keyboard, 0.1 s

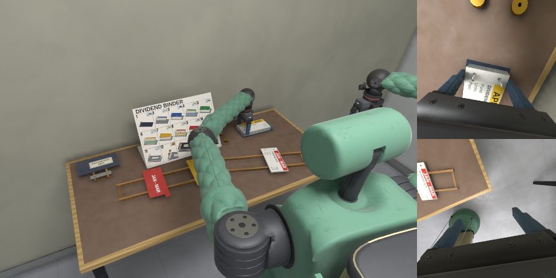R 698 708 1050, 0 100 0, 96 0 28, 110. L 225 963 1351, 0 100 0, -39 1 92, 90. Base. Camera 996, 1 61 79, 100 -2 0

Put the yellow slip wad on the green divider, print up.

L> z12
